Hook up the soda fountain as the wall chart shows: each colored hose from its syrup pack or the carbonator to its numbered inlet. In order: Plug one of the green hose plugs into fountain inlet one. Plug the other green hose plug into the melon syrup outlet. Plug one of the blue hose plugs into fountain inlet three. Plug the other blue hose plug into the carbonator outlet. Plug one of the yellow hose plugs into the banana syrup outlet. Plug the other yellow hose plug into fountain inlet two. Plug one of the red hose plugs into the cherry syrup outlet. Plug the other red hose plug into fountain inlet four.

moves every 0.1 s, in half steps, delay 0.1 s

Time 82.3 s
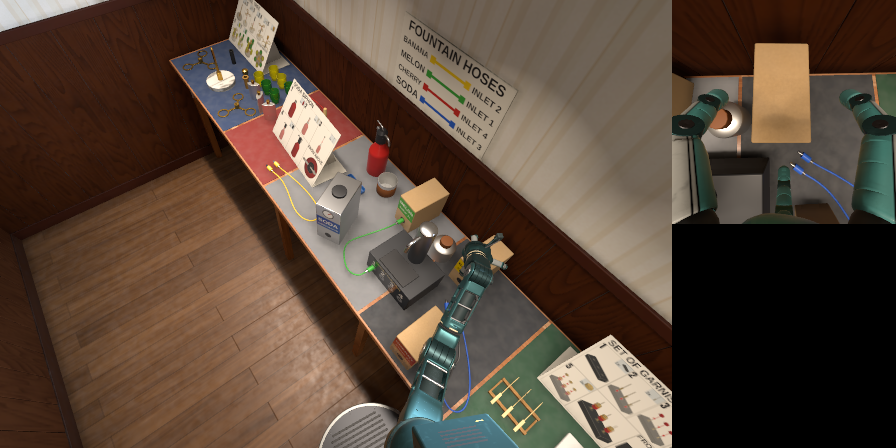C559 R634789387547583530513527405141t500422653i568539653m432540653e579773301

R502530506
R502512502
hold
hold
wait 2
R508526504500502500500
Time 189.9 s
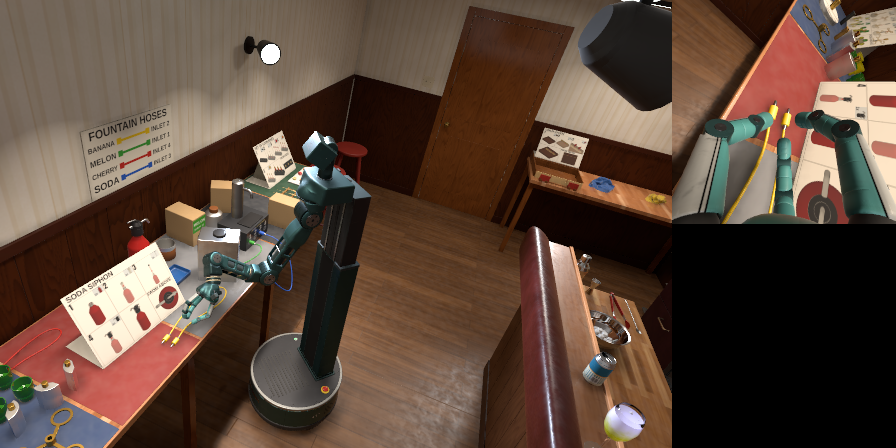C532 R406819540455558432411469533031t500476652i521512652m480512652e472808609

R474528506497464515500
R477532509498466513500
R482534509497466512500
R488542504498474511500
R493544493498486506500
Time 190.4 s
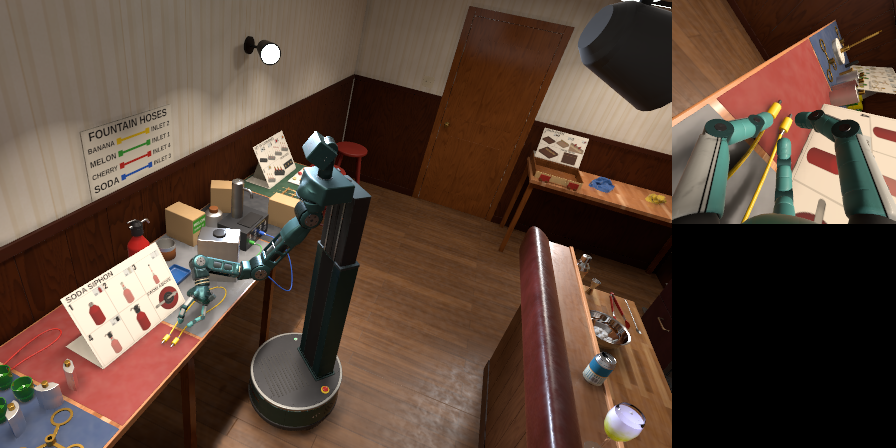C532 R400827541472551419409458505031t500476652i521512652m480512652e463803609

R497532491501494503500
hold
R498502499
hold
R500500500
hold
R499502497
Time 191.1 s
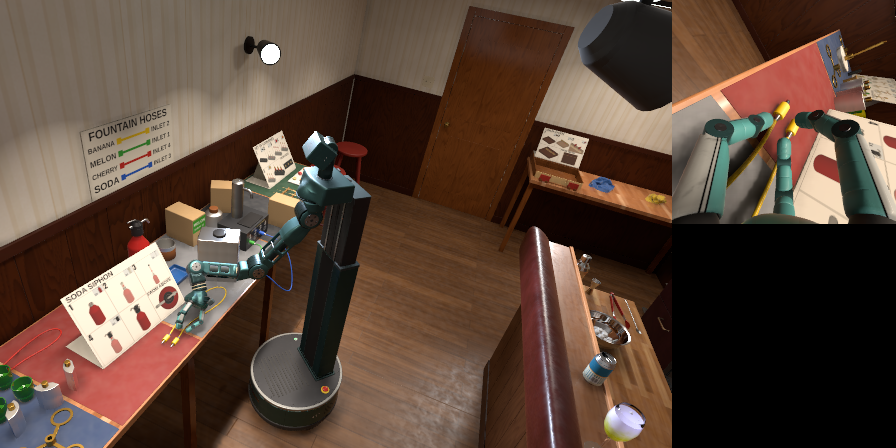C532 R399833540475550417410457501031t500476652i521512652m480512652e460801609

R496506485500498500500
R489512470
R484516463500496500500
R486518464500496500500
R489520466
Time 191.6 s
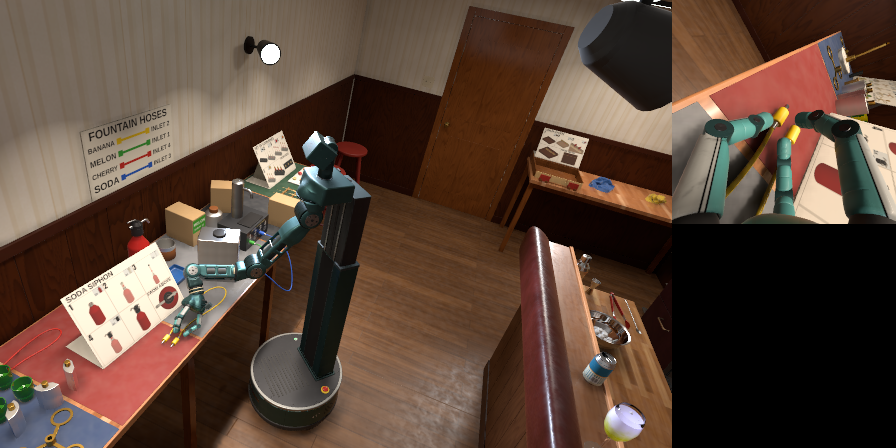C532 R397835535476550417410457500031t500476652i521512652m480512652e457798606

R492522473
R497520483500500500500
R500518493m498501500
hold
Rt500504500i496498500m502499501
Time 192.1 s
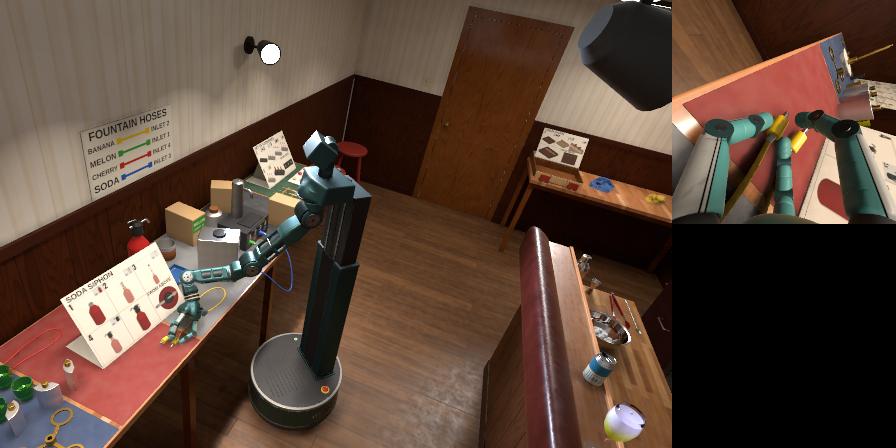C532 R395839529476549416410455499030t500476652i521512652m481511651e453793602

hold
Rt500504500i496498500
Rt500504499i495497498m503498499
R506512495t500514493i483490490m516491491
Rt500523488i473484482m527485482
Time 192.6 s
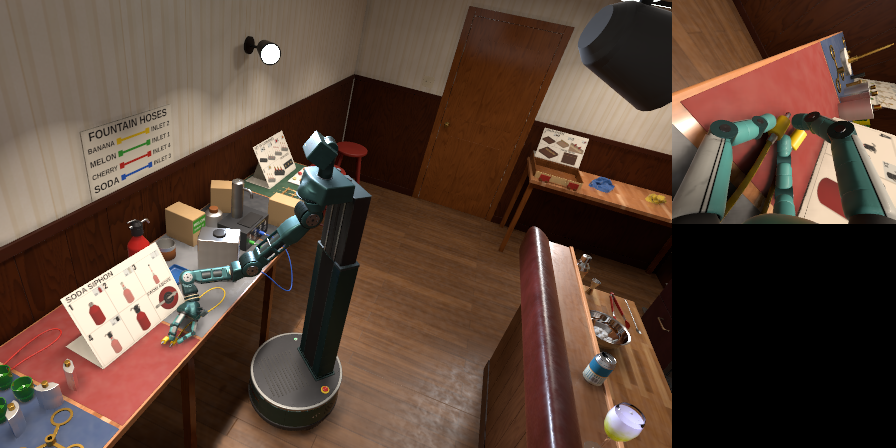C532 R395839530476550417411455499022t500480652i517510652m484509652e453793602

R505512496t500522488
Rt500520490i487492491m523487485
R504508498t500518491i489494493m521488486
R505500496t500516492i491495495m519489488
R505488496t500515493i493496496m518490490
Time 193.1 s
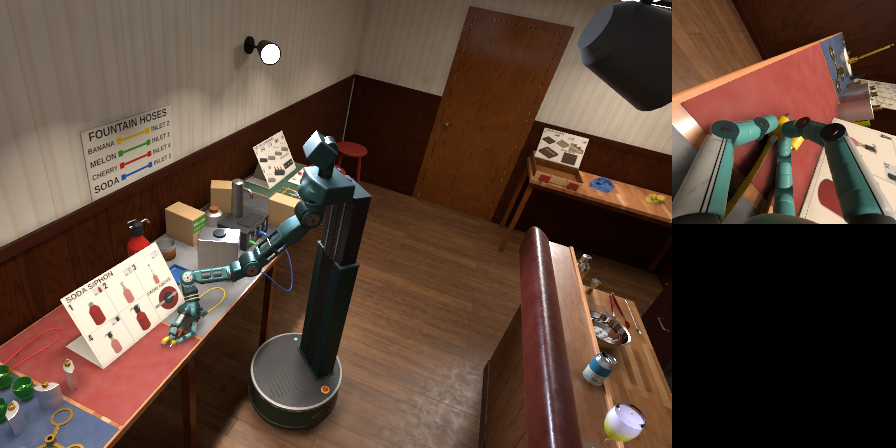C532 R395839529476550417411455499010t500483651i505503646m486508651e453793602

R502472497t500514494i494497497m516491491
R500458500t500508497i500500501m510494496
R501454503t500507497i502501501m508495496
R501464503t500506497i504502502m507496497
R500482500t500504498i505503503m505497498
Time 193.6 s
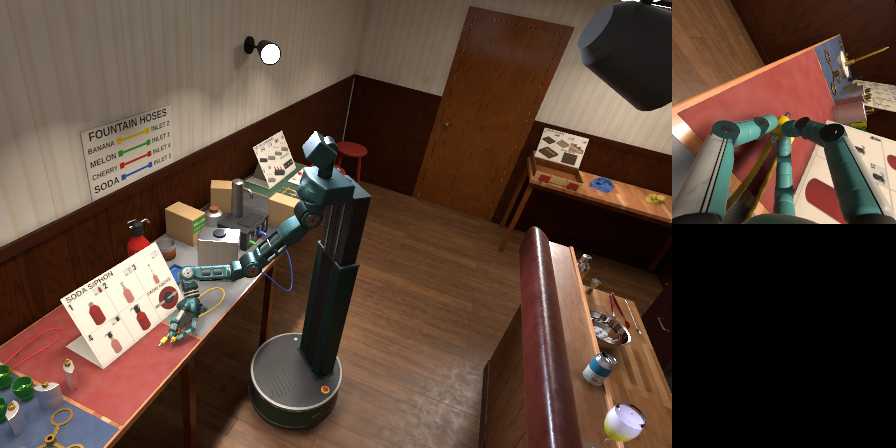C532 R396832529477550417410457499011t500482652i505503647m485508652e454794602

Rt500503499i505503503m503498499
Ri504502502
Rt500503499
hold
R500486500t500507497i497498498m507496496
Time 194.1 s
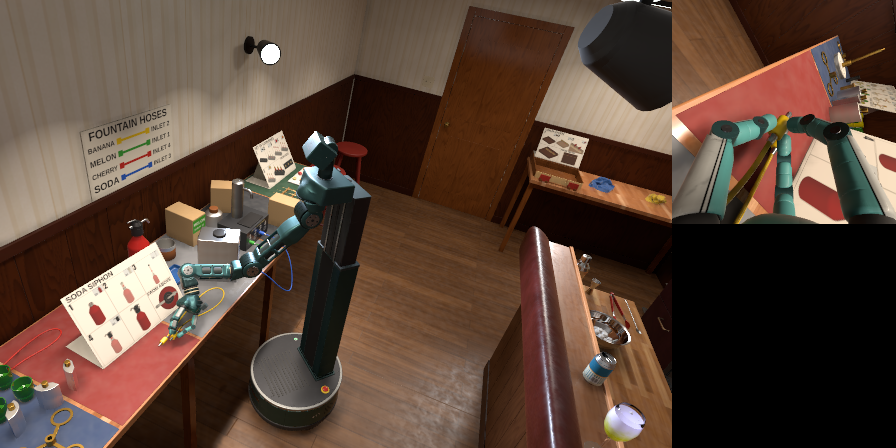C532 R396829529477550417410457499017t500481652i511507650m485509652e454794602

R500460500499502502500t500512494i490494494m514492492
R500430500497506505500t500518491i483490489m521488486
R503406499496510509500t500519490i485491490m522487485
R503390499494514513500t500519490i488493492m523487485
R503386499491518516500t500521489i488493491m525485483
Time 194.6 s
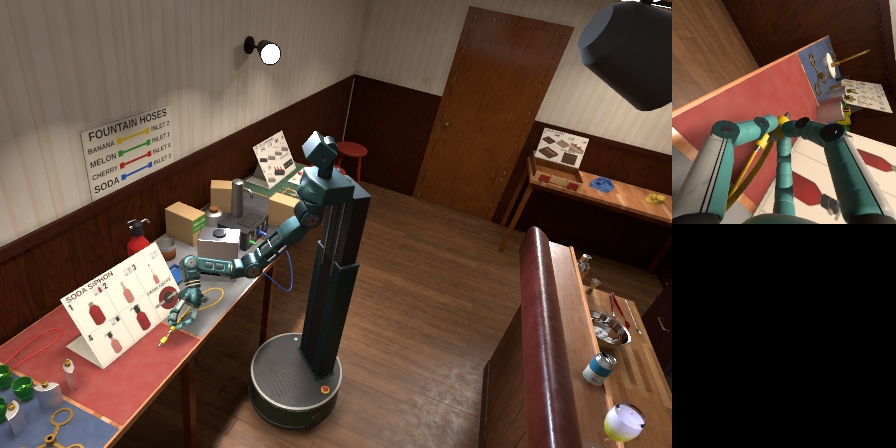C532 R395816529472548417412453503010t500482652i505503646m486508651e456795602

R502388497489520516500
R502388497487520515500i489493492m524486483
R502386497486518517500t500518490i491495494m521487485
R501386496486516517500t500516492i494497496m518489488
R499386497487516515500t500513493i498499499m515490491
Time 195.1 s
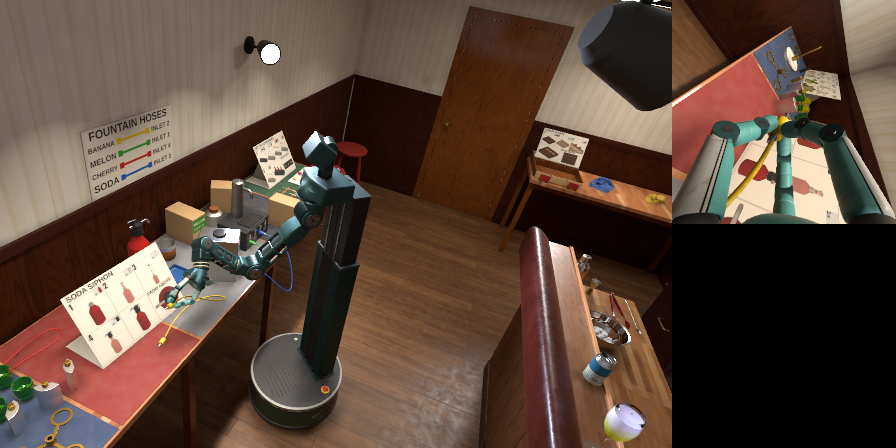C532 R396786529451535420421443523008t500483652i504502646m486508651e457796601

R499386497487516515500t500514493i501500501m514490491
R501388496485516514500m514490491
R501388496487514513500m514490491
R499388497487512513500m514490491
R501388496486510510500t500512494i502501501m511491493
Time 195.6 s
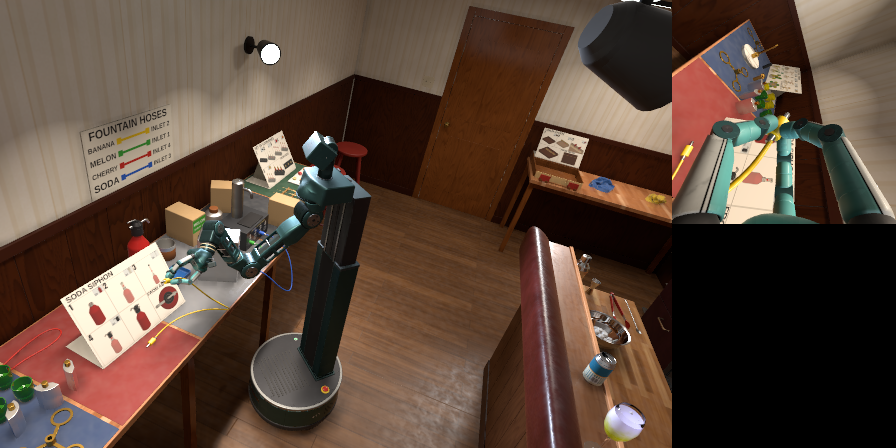C532 R395755528437518425434437541007t500483652i503502646m487508651e452789595

R499386494486510510500t500510495i505502503m508492495
R498386496486510510500t500509496i503502501m507493496
R499386497484510509500i501500500m507493496
R501388496484508509500m508492495
R501386496486506510500i499499500m509492495
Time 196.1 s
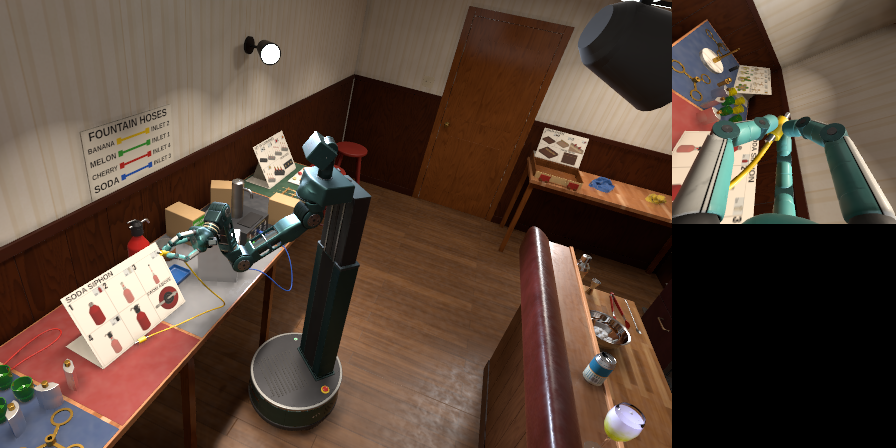C532 R395725527429503430444438554010t500483652i506503647m486508651e444775588

R499388497487506508500m509492495
R499386497485506507500m509492495
R499386497484504506500m508492495
R499386497485504507500m508492495
R499388497485502507500t500510495i498499499m510491494
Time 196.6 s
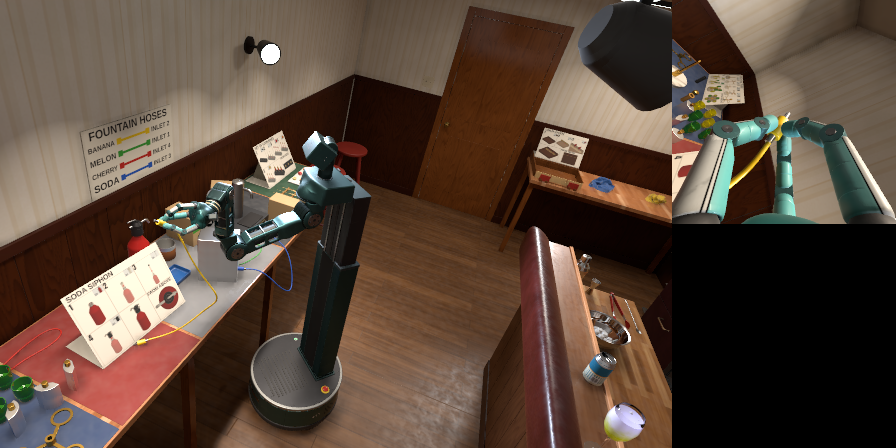C532 R394697526426490434451441564009t500483652i505503647m486508651e439755581

R501386498485502507500t500512494i496498497m512489492
R501386498485500507500t500514493i495497496m514488491
R504386498487500505500t500515492i494497495m516487489
R505388496487498505500t500517491i493496495m519486487
R509386494487496505500t500513494i499499500m513489492
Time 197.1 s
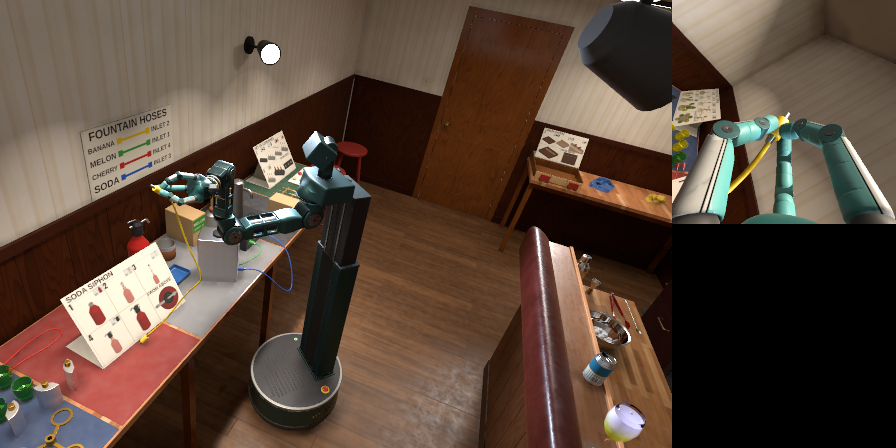C532 R394664525426477437455448572006t500483651i502501645m486508651e436734579

R513388492488494507500t500515493i497498499m516487489
R518396491490492508500t500511495i495497498m515491491
R522410489491492506500t500495503i513507508m495503503
R520436489495494504500
R512468493498496503500m495503503
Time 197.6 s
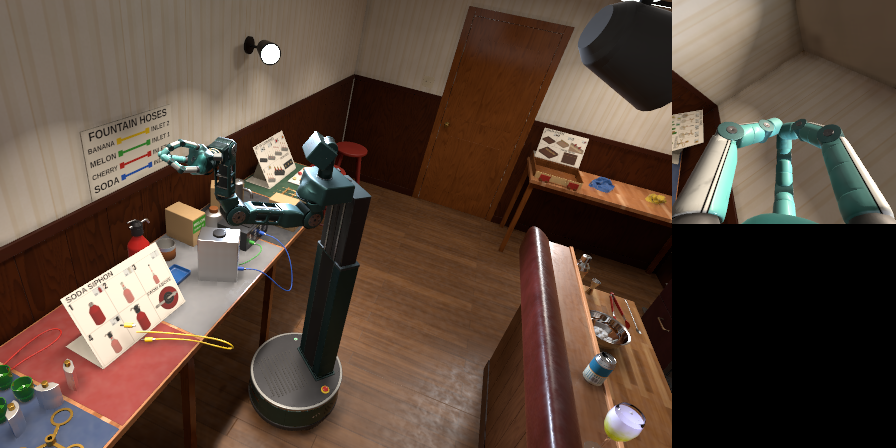C532 R398636523431467436454453575000t500489650i502501646m491505650e439712579

hold
hold
hold
hold
hold
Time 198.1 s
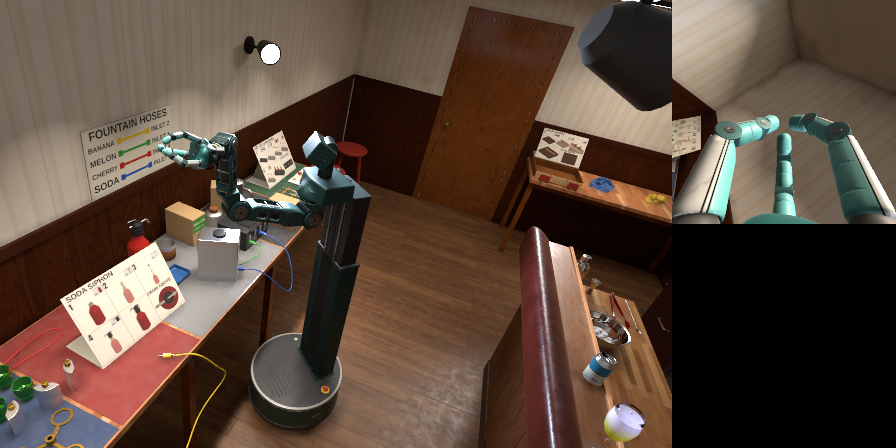C532 R400632522432465435453453575016t500484652i514508652m486508653e440708579

B500500500
hold
hold
hold
hold
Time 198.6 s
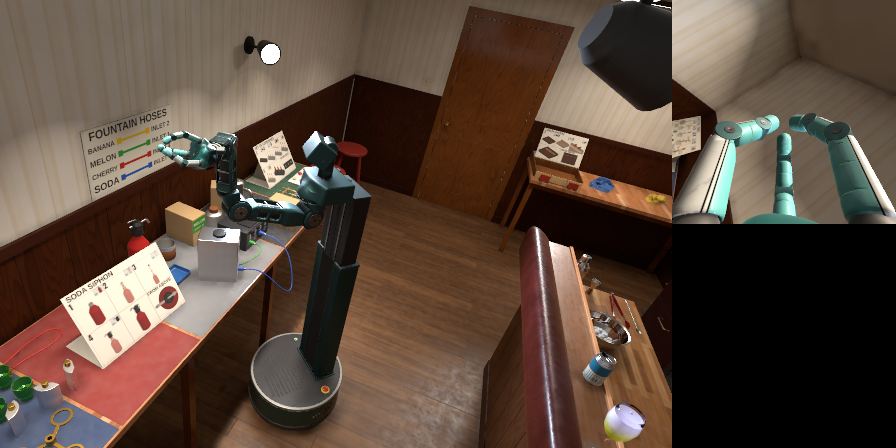C532 R400632522432465435453453575016t500484652i514508652m486508653e440708579

hold
hold
hold
B500500505
B500500514
B500500526
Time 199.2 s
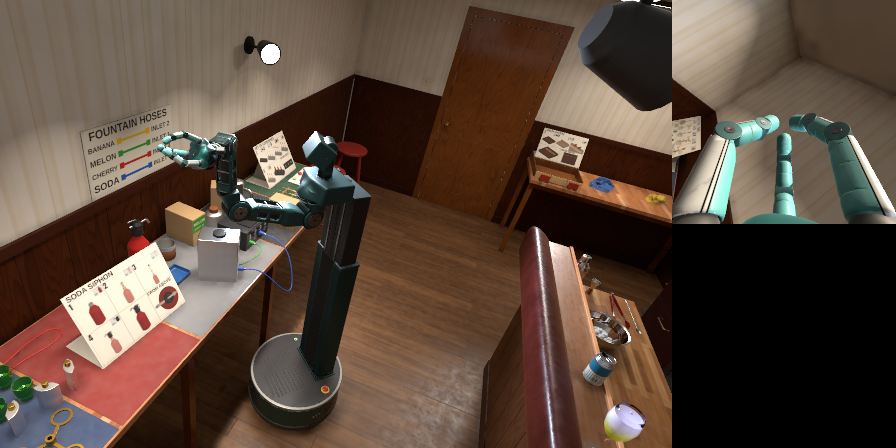C532 R400632522432465435453453574016t500484652i514508652m486508653e440708579

R502500497 B500500537
R503500495 B500500548
R505500496 B500500557
B500500565
R503500499 B501500571
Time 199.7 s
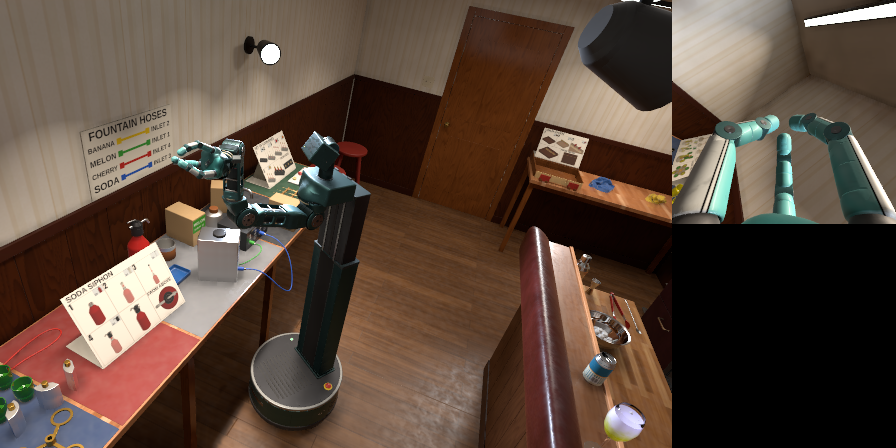C532 R418632505442465426442453567016t500484652i514508652m486508653e450708567

B501500576
B501500580
R501500498 B501500582
B501500581
R502498501 B501500579
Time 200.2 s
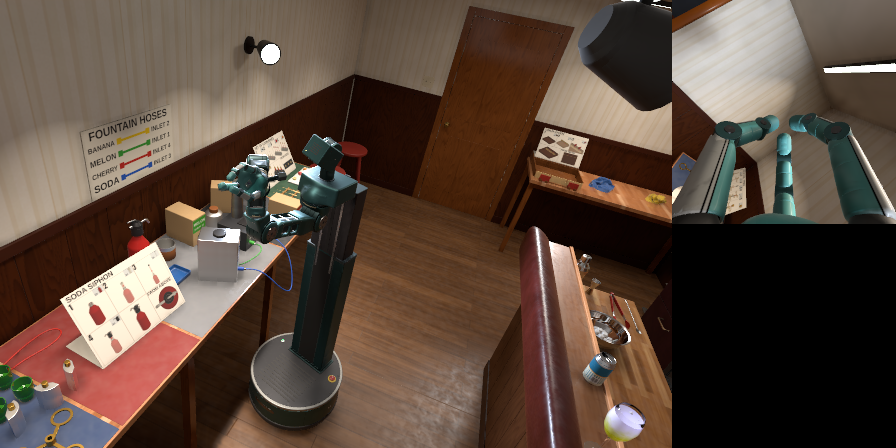C532 R458632479465465413426453548016t500484652i514508652m486508653e472708548

B501500575
B501500569
B501500563
B501500554
R497500501 B501500544
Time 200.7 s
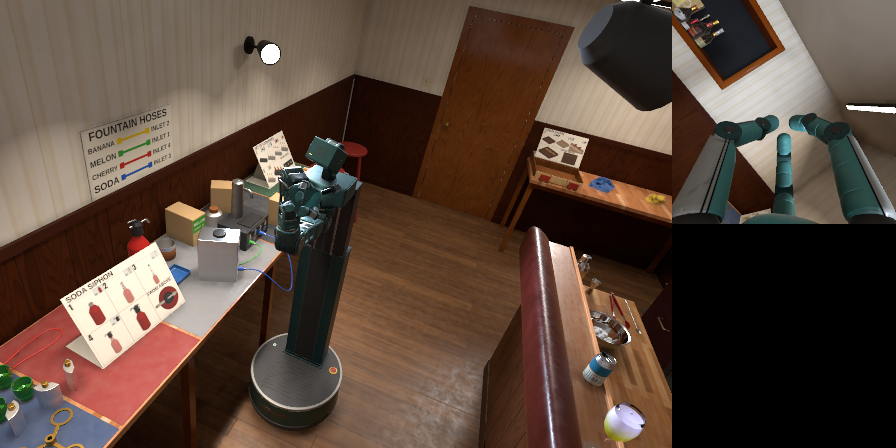C532 R502632467489465407416453527016t500484652i514508652m486508653e497708537

B500500533
B500500522
R496500502 B501500510
R494500501 B505500502
B513500498
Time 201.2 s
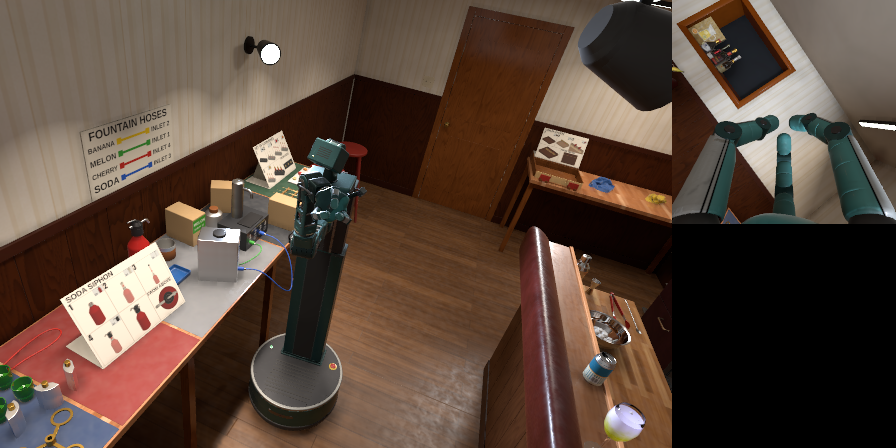C532 R521632466500465406414453518016t500484652i514508652m486508653e507708534

B525500499
B536500501
B545500503
B553500502
B560500501
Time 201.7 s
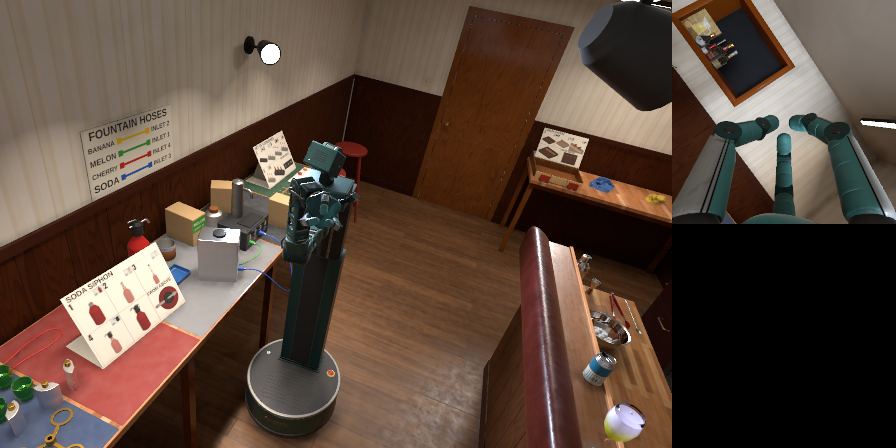C532 R513632453498465406414453519016t500484652i514508652m486508653e502708521

R498500499 B565501500
B567501499
B568501497
B568500496
B565500495
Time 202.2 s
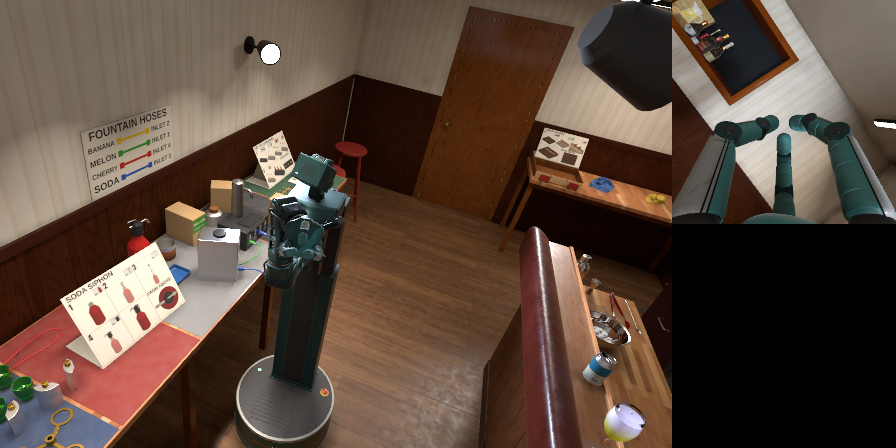C532 R503632419497465406414453520016t500484652i514508652m486508653e492708488

B560501496
B554501497
B546501496
B536501495
B526501496
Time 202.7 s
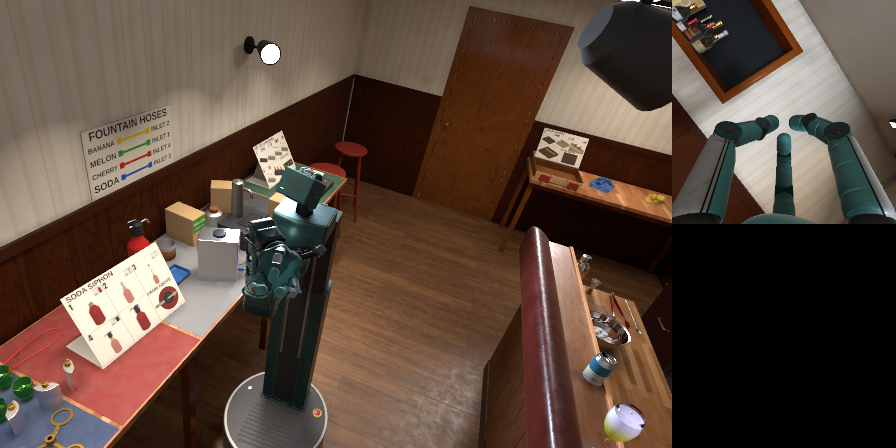C532 R492632389496466406414453521016t500484652i514508652m486508653e482708459

B515501497
hold
hold
hold
hold
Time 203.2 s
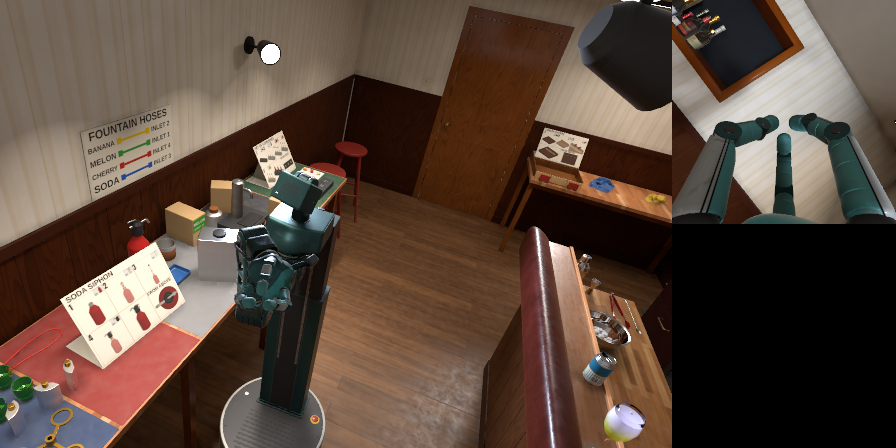C532 R489632383495465406414453522016t500484652i514508652m486508653e479708453

hold
hold
hold
hold
hold
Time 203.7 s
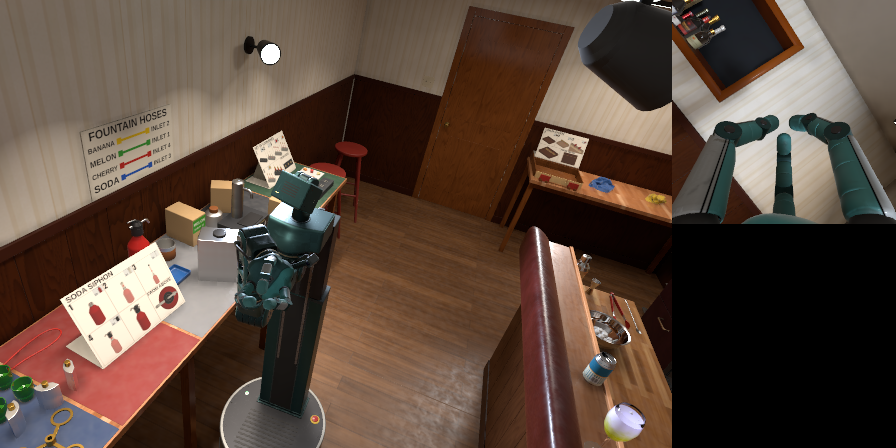C532 R489632383495466406415453522016t500484652i514508652m486508653e479708453

hold
B500500500
R499504497
R500510500e500510500
R501520503e500520500
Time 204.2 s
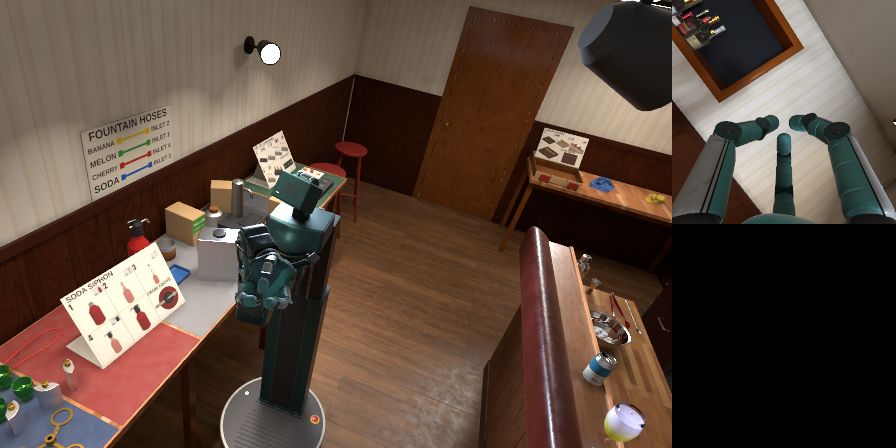C532 R489632383495465406415453522016t500484652i514508652m486508653e479709453

R499528502e500528500
R500534500e500534500
R499542497e500542500
R501550498e501552498
R500552500e499552497
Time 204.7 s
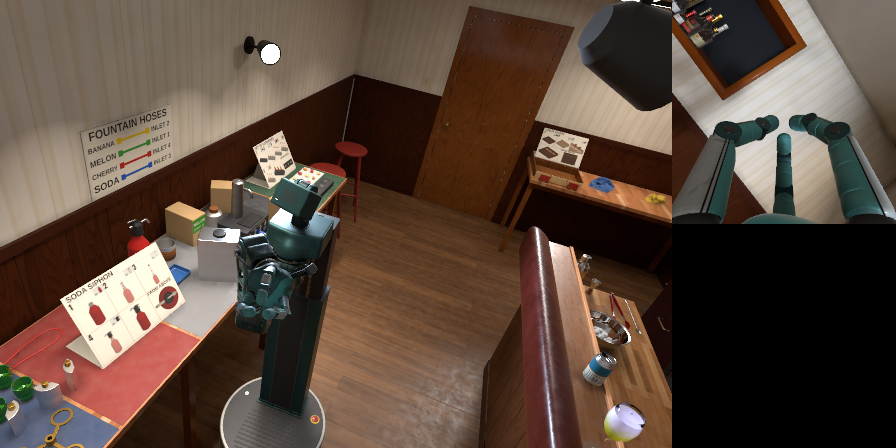C532 R489640383495465406415453522016t500484652i514508652m486508653e479717453

R500546500e498546499
R500544500e500544500
R500542500e500542500
R500540500e500540500
R500540500e500540500
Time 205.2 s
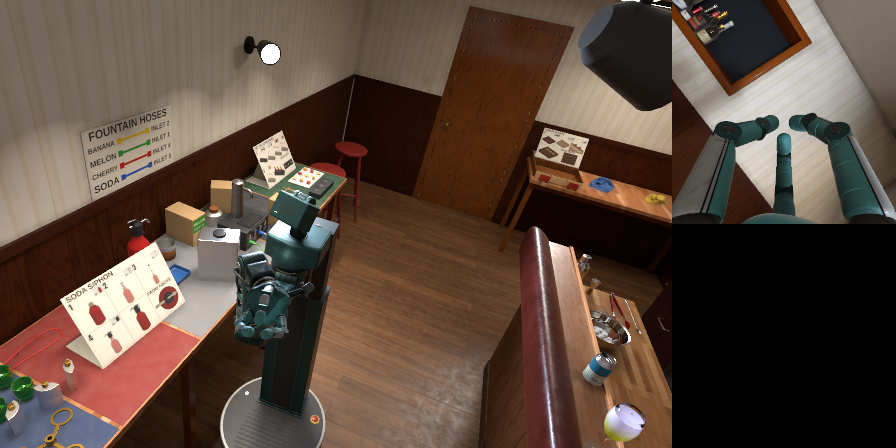C532 R489652383495465406415453522016t500484652i514508652m486508653e479729452

R500540500e500540500
R500540500e500540500
R500538500e500538500
R500538500e500538500
R500538500e500538500
